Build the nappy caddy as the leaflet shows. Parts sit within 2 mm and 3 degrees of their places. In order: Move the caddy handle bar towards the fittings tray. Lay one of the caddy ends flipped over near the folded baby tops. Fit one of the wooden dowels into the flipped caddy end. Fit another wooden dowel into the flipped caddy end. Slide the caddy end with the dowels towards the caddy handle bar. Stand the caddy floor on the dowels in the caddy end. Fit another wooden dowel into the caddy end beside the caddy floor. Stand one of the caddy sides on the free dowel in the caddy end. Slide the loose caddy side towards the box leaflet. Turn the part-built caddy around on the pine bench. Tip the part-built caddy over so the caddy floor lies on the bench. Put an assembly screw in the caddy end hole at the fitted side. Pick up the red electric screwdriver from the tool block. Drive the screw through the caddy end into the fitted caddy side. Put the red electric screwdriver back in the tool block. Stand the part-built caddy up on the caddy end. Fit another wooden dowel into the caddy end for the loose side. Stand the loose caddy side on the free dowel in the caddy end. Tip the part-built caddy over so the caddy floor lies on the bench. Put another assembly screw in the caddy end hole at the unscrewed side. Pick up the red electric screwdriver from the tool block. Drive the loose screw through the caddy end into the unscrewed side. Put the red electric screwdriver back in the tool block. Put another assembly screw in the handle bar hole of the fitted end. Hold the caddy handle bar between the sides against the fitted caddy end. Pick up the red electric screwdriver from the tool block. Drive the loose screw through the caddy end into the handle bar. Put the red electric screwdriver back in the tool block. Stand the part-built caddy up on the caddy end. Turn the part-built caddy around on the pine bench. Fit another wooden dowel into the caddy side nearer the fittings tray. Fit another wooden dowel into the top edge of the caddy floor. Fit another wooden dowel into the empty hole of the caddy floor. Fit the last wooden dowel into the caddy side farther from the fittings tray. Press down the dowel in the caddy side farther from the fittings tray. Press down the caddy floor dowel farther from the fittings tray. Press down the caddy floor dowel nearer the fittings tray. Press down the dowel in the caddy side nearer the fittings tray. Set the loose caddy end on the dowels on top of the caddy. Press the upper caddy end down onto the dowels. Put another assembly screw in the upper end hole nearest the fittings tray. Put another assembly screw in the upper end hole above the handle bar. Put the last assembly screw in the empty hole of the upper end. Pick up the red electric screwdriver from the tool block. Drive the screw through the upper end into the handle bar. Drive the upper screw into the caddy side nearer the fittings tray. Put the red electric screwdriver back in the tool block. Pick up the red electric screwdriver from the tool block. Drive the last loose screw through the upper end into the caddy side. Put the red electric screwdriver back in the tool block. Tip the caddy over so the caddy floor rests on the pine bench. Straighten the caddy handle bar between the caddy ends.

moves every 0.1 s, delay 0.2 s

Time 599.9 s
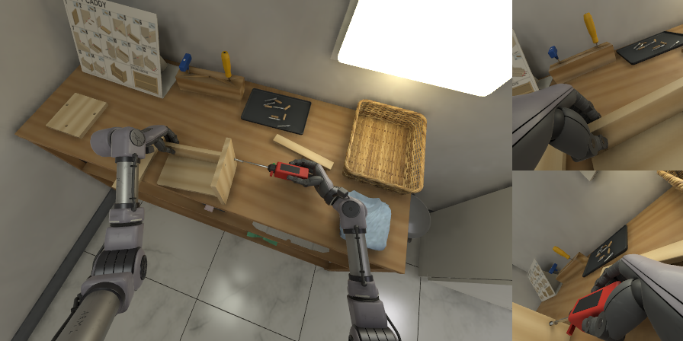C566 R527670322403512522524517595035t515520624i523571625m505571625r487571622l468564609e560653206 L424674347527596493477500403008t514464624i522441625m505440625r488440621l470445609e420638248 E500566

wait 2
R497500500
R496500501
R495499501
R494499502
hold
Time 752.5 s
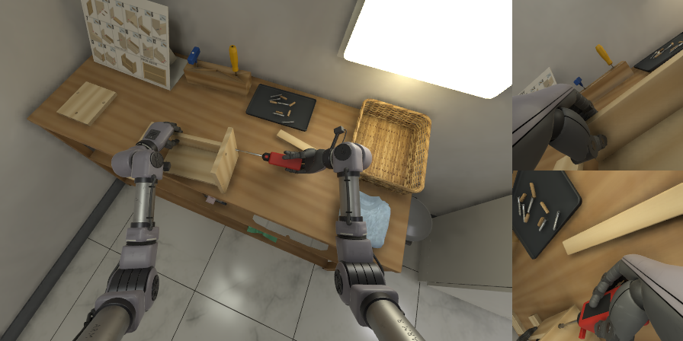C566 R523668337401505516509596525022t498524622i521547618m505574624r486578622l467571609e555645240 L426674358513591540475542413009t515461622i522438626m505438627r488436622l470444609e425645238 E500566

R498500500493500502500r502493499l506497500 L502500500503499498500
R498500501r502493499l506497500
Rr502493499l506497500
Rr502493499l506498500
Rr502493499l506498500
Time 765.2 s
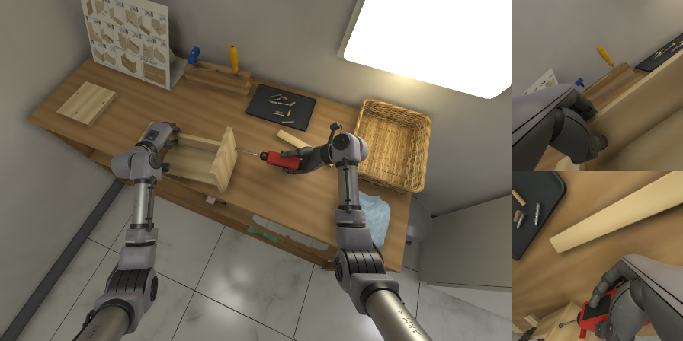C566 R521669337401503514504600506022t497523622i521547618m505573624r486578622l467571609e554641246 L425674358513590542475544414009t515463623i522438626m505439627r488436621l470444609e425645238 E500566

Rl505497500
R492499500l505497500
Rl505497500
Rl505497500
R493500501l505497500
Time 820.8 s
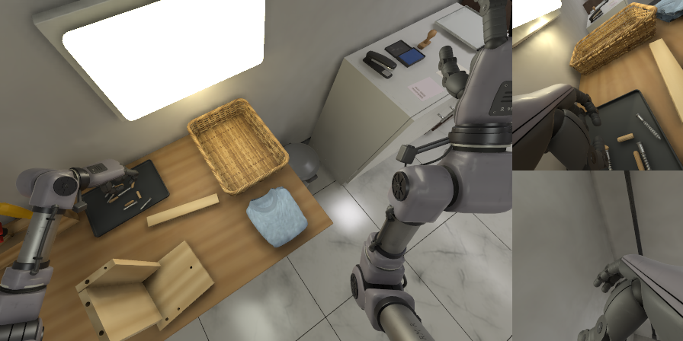C566 R569550322507501600486401502068t514505624i524588626m505588625r486588621l463589609e564645236 L391675312501600500434500425006t516468608i522438609m505457574r489460566l473462560e380630215 E500566

hold
hold
hold
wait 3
L500499499
hold
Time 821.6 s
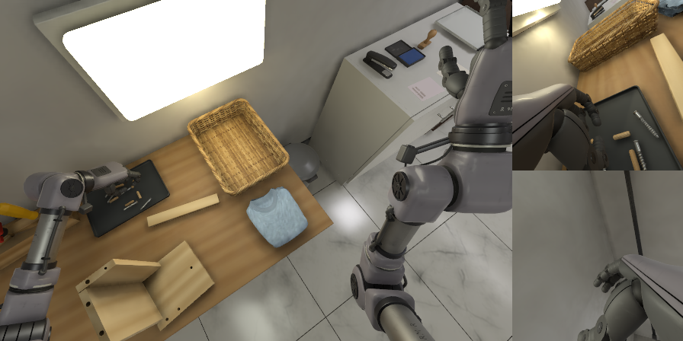C566 R569550322507501600486401502068t514505624i524588626m505588625r486588621l463589609e564645236 L392676312501600500435500424006t516468608i522438609m505457574r489460566l473462560e381631215 E500566

hold
hold
L503508499500501501500
L506515497
L507521496500501500500
L505522497
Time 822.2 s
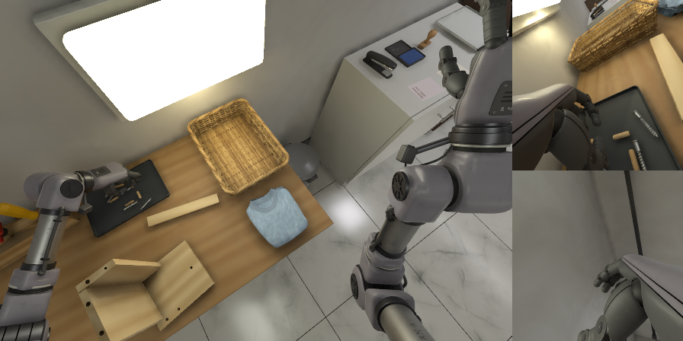C566 R569550322507501600486401502068t514505624i524588626m505588625r486588621l463589609e564645236 L392678312500600500434500425006t516468608i522438609m505457574r489460566l473462560e383632215 E500566

L502520498
L501514500
L500508500
hold
hold
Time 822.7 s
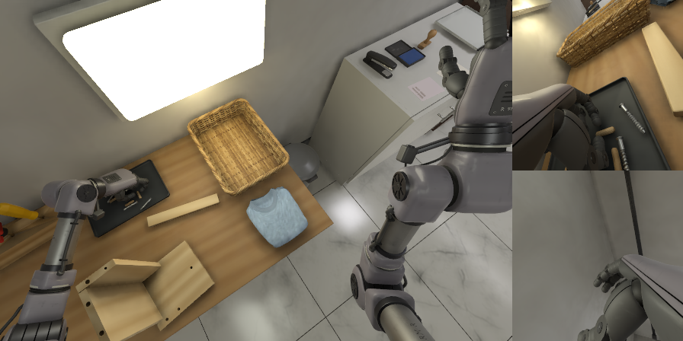C566 R569550322507501600486401502068t514505624i524588626m505588625r486588621l463589609e564645236 L394687311500600500434500425006t516468608i522438609m505457574r489460566l473462560e387636215 E500566

hold
Lt500501500
L500501500
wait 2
Lt500499501i500501501
Lt500495501i500504501
L500501499
Li500505500
Lt500497500i500505500
Li500505500
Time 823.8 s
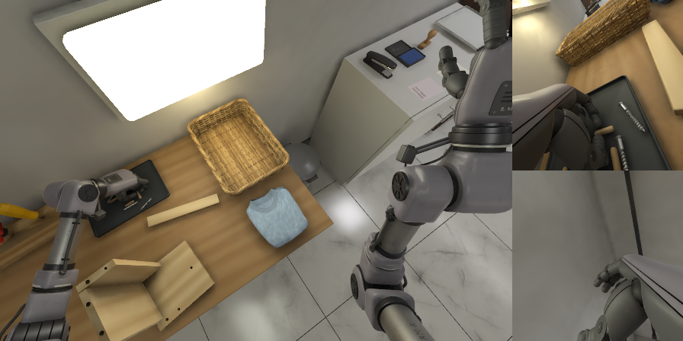C566 R569550322507501600486401502068t514505624i524588626m505588625r485588621l463589609e564645236 L394687311500600500434500425000t516464608i522442610m505457574r489460566l473462560e387636214 E500566

Lt500501500i500503500
Lt500500499i500501499m500500499r500500499
Lt501498498i500503498m500500497r500500497l500500497
Li500502498
Lt501496499i500504499m500500497r500500497
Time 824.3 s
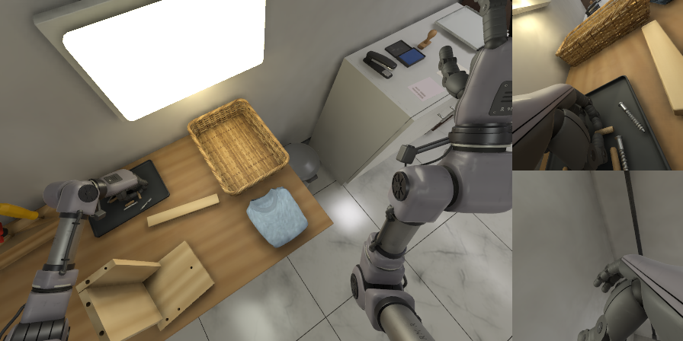C566 R569550322507501600486401502068t514505624i524588626m505588625r485588621l463589609e564645236 L394687311500600500434500425000t516464608i521446609m505457574r489460566l473462559e387636214 E500566

L500500500t500496499i500503499m500500497r500500497l500500498
Lm500500497l500500498
Lm500500497r500500497l500500498
L500497500i500504498m500500497r500500497l500500498
L500493500
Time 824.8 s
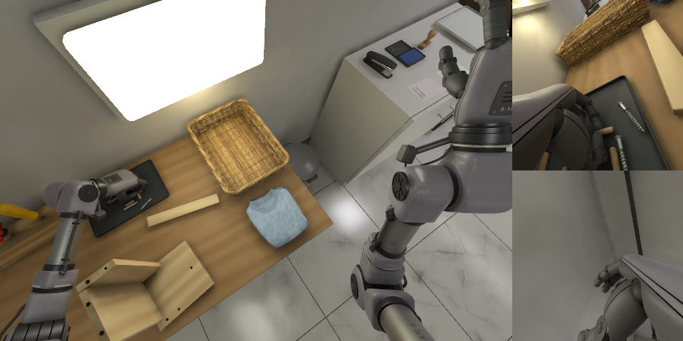C566 R569550322507501600486401502068t514505624i524588626m505588625r486588621l463589609e564645236 L394688311500600500434500425000t515463608i521447609m505456569r489460561l473462555e387636214 E500566

L500490500t501496499m500500497r500499498l500499498
L500488500
L501482500
L500477500
L500483500
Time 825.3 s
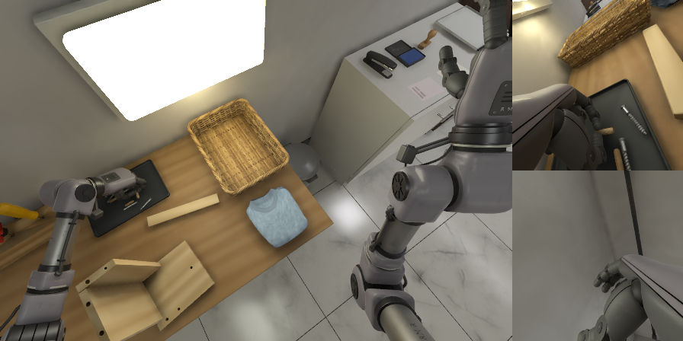C566 R569550322507501600486401502068t514505624i524588626m505588625r486588621l463589609e564645236 L394683311500600500434500425000t515463608i521447609m505456565r488459558l473462553e384634214 E500566

hold
hold
hold
hold
hold
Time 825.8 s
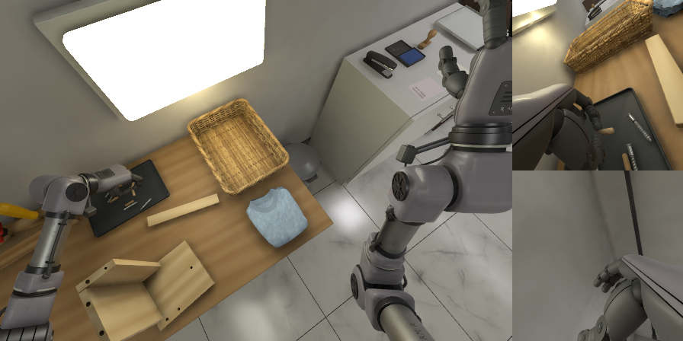C566 R569550322507501600486401502068t514505624i524588626m505588625r485588621l463589609e564645236 L394678311500600500434500425000t515463608i521447609m505456565r488459558l473461553e382632214 E500566

L510486503503503497500
L520471505506506494500
L529458506508509493500
L534453505509510491500
L538449503509511491500
L539448500509512491500
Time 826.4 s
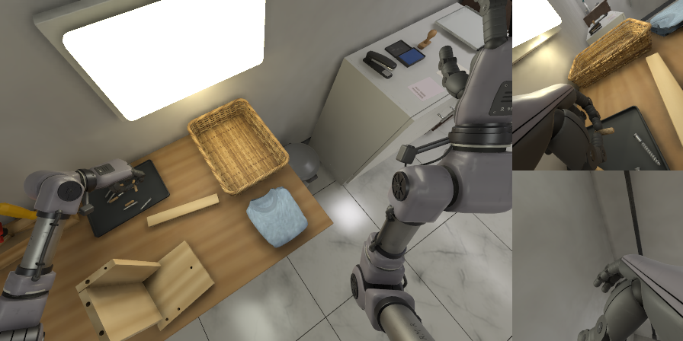C566 R569550322507501600486401502068t514505624i524588626m505588625r486588621l463589609e564645236 L403665313508599508428511432000t515463608i521447609m505456565r488459558l473461553e378627214 E500566

L538449497510513492500
L538447495511513493500
L536447494511513494500
L535447493511514495500
L534446492513514496500
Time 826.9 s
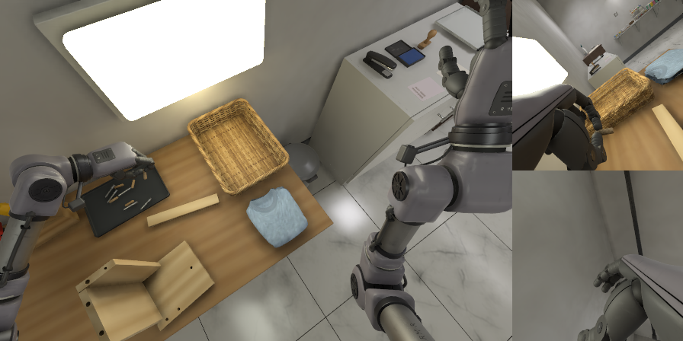C566 R569550322507501600486401502068t514505624i524588626m505588625r486588621l463589609e564645236 L423638312524595521418532453000t515463608i521447609m505456565r488459558l473461553e371619216 E500566

L532445491515514497500
L530444490517513498500
L526443492519512500500
L524440494522512502500
L520440496524510503500
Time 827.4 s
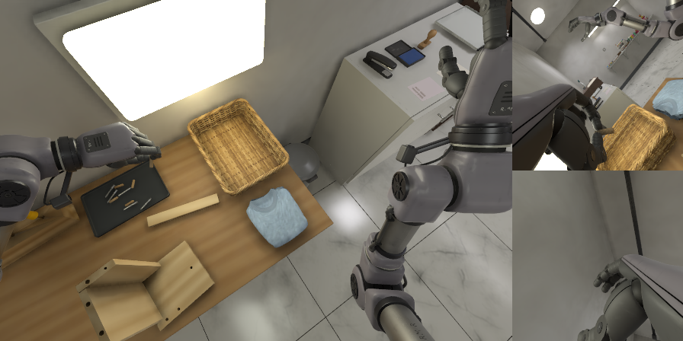C566 R569550322507501600486401502068t514505624i524588626m505588625r485588621l463589609e564645236 L440610308535586538412544483000t515463608i521447609m505456565r488459558l473461553e367611223 E500566

L516438499527508503500
L511438501528506504500
L506438504529504504500
L503439506529502504500
L500437506529499504500
